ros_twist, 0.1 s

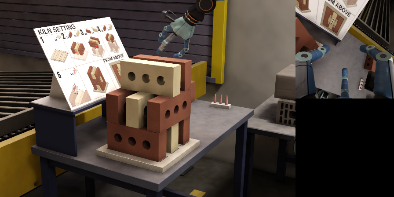R 552 118 325, 65 8 -76, 14 -99 2, 86, tips 0 -51 147, 44 26 147, -44 26 147. Base. Camera -407 1524 633, 57 -77 -29, -80 -60 0

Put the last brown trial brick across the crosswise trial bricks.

twist: {linear: {x: 0.084, y: -0.199, z: -0.091}, angular: {x: 0.01, y: 0.10, z: 0.02}}
gripper: {position: 0.086}
thumb: {thumb_x: 0.000, thumb_y: 0.000, thumb_z: 0.000}
index: {index_x: 0.000, index_y: 0.000, index_z: 0.000}
middle: {middle_x: 0.000, middle_y: 0.000, middle_z: 0.000}
cmd_vel: {linear: {x: 0.000, y: 0.000}, angular: {z: 0.00}}
